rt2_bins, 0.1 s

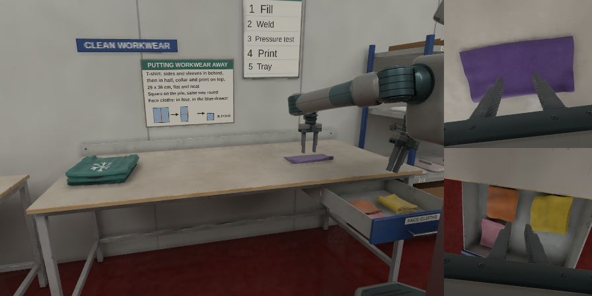R 324 -52 852, 0 31 -95, 0 -95 -31, 29. L 732 162 858, 0 0 -100, 1 -100 0, 62. Base. Camera -725 997 1285, 95 -19 -24, -20 -98 -2

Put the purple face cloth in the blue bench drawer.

0 138 120 133 122 128 128 198 128 128 126 128 128 128 132 128 128 128
